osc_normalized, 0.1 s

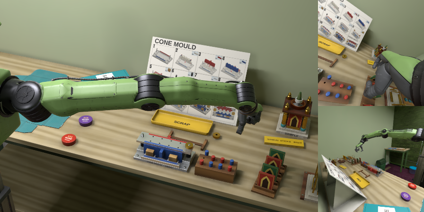R 417 -744 204, 1 2 -100, 98 -21 0, 27, tips 16 17 107, 16 76 108, 6 44 74, -10 40 66. Base. Camera -876 -888 1180, 77 27 -57, 33 -94 1

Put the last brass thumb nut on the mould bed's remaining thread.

[0.000, 0.000, 0.000, 0.000, 0.000, 0.000, 0.42, 0.000, 0.000, 0.000, 0.000, 0.000, 0.000, 0.000, 0.000, 0.000, 0.000, 0.000, 0.000, 0.000, 0.000, 0.014]
